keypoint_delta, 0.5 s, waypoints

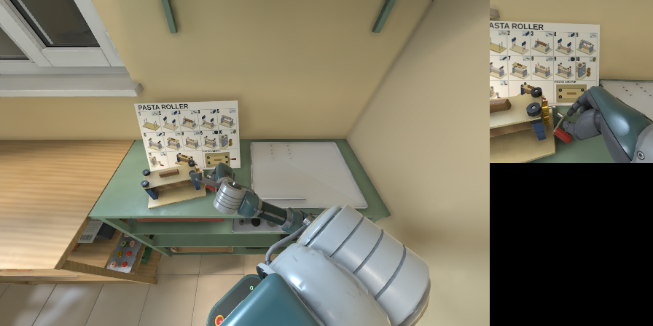R -130 533 369, -54 79 28, 28 -14 95, 2, tips 15 34 124, 16 60 126, 6 44 74, -10 40 66, -21 39 60. Base. Head -39 50. Camera 619, 0 77 64, 100 0 0

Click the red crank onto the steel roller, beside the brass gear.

R485542501487497482501503502t500492500i499507500m500500500r500500500l501500500 B500500500
